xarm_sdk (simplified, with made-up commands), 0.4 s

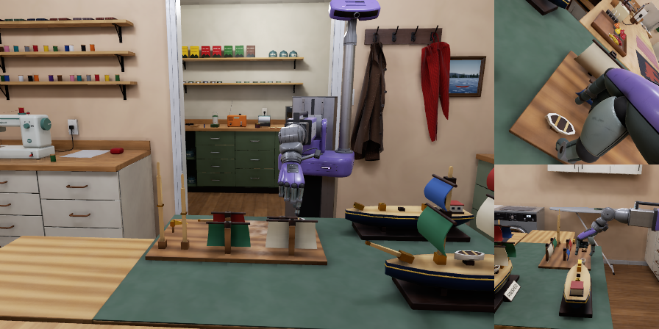R 720 93 72, 0 0 -100, 96 28 0, 34, tips 15 11 122, 15 84 123, 7 36 87, -9 31 78, -18 32 70. Base. Camera 1688 287 406, -92 -33 -20, -34 94 0
arm.set_servo_cartesian([719.7, 92.9, 72.3, 179.9, 0.3, 106.1])
arm.set_gripper_position(312)
arm.move_thumb(14.9, 10.9, 122.0)
arm.move_index(15.5, 84.0, 122.9)
arm.move_middle(6.5, 36.2, 86.7)
arm.move_ring(-8.5, 31.1, 78.4)
arm.move_little(-18.1, 32.1, 70.1)
base.move(0.0, 0.0, 0.0)

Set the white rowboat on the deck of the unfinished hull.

arm.set_servo_cartesian([721.1, 93.1, 44.6, 180.0, -0.2, 106.6])
arm.set_gripper_position(189)
arm.move_thumb(15.0, 18.2, 122.1)
arm.move_index(15.0, 76.7, 123.0)
arm.move_middle(6.4, 36.3, 86.5)
arm.move_ring(-8.4, 30.8, 77.4)
arm.move_little(-17.9, 32.2, 70.6)
